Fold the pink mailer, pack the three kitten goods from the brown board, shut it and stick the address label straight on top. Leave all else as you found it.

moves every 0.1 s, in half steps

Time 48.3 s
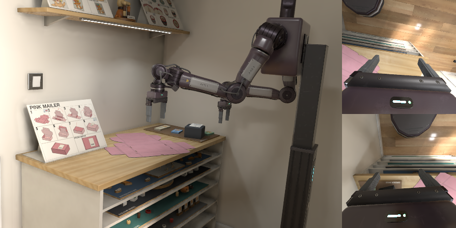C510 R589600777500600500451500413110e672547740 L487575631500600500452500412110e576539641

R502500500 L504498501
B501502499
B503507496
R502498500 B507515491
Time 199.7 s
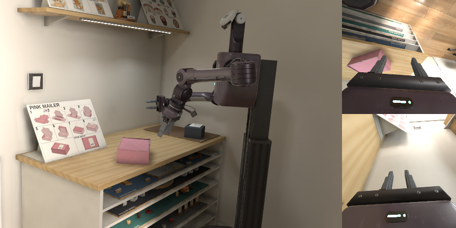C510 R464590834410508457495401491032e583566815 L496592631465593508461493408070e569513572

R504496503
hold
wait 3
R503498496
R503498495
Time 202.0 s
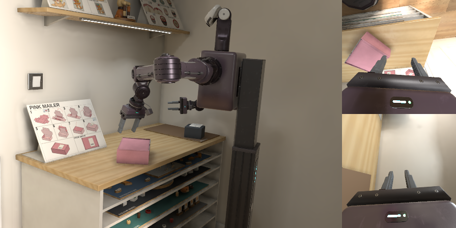C510 R501590837401508494492401493032e604566775 L454592638471594521429494430070e499513556

B499505478
B499511462
B500515449
B500518440
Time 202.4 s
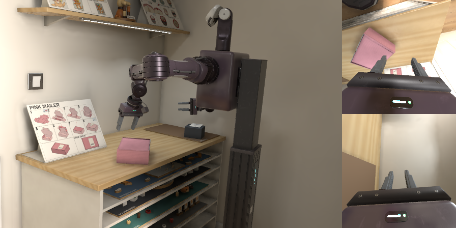C510 R522590841401508507492401495032e614566767 L450592650474593524421493439070e486513561

B500520433
B500521430
B500521430
B500519435
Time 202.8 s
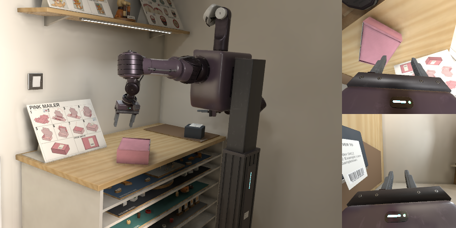C510 R556590840404508528491400497032e630566749 L445592668479593529410493457070e462513573

B500517442
B500513453
R500498498 B500510466
B500505482
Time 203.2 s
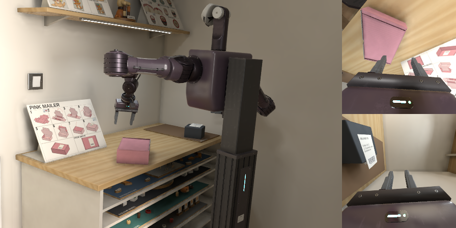C510 R576590835409508540490401498032e640566734 L444592679483594531405493469070e447513585

hold
hold
hold
hold
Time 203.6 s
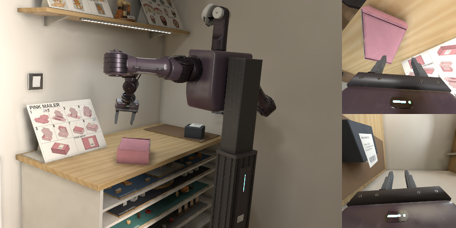C510 R577590836409508540490400498032e640566733 L445592680483594531405493470070e447513586

hold
hold
R500506498e500508502 L500508498e498508502
R500522498e500524502 L500524498e497522504
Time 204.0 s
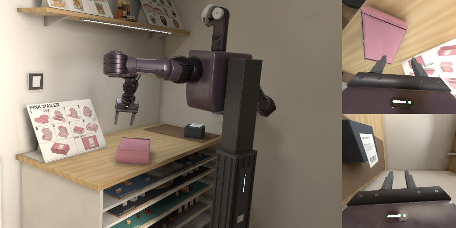C510 R577591836409508540490401498032e640566733 L445594680483593531405493470070e447514586

R500538498e498538502 L500538498e497536504
R500548498e497542504 L500548498e498542502
R500548498e497542504 L500550498e498542502
R500542498e498542502 L500544498e500542502
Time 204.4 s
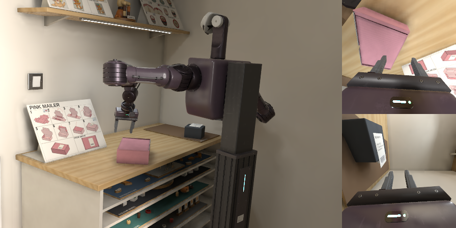C510 R577601836409508540490400498032e640575733 L444603680483593531405493470070e446523586

R500538498e500542502 L501540496e500540502
R501530496e500542500 L501532496e500540500
R501514496e500530500 L500516498e500528502
R500502498e500510500
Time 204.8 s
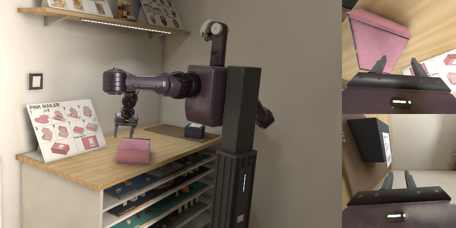C510 R577608836409508540490401498032e640584733 L445610680484593531405493470070e447531586

hold
hold
hold
R496510501
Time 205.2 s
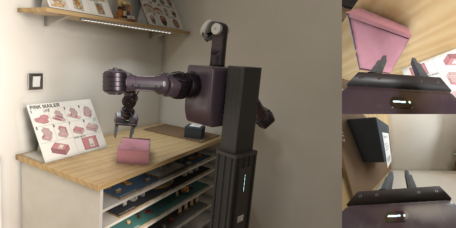C510 R577608836409508540490401498032e640583733 L445610680483593531405493470070e447531586

R489520504
R484530509
R482536511
R484534509
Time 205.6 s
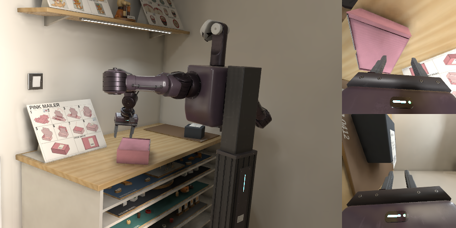C510 R573615838409508540490400498032e637584736 L444610680483593531405493470070e447531586

R489524506
R496512501
hold
hold
hold
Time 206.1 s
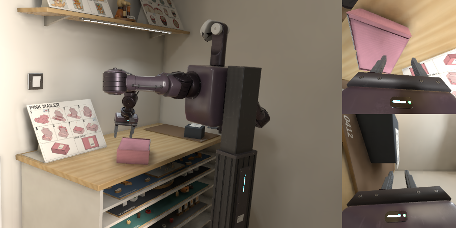C510 R572618839409508540490400498032e635584738 L445610680483593531405493470070e447531586

R480500508
R460504516
R455504519
R460502516
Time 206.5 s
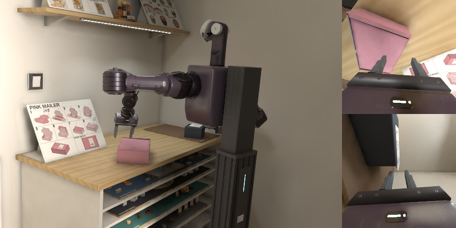C510 R565619842409508540490400498032e631584742 L444610680483593531405493469070e447531586

R471500510
R482500507
R491498502
hold
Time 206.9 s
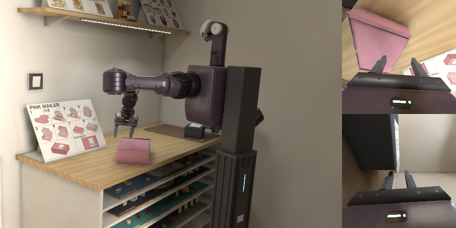C510 R561619844409508540490400498032e628584744 L445610680483593531405493470070e447531586

hold
R501498496500502500469
hold
hold
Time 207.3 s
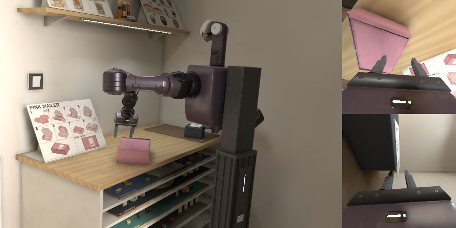C510 R561619844409508541490401498032e628585743 L444610680483593531405493470070e447531586

R500496498
hold
hold
hold
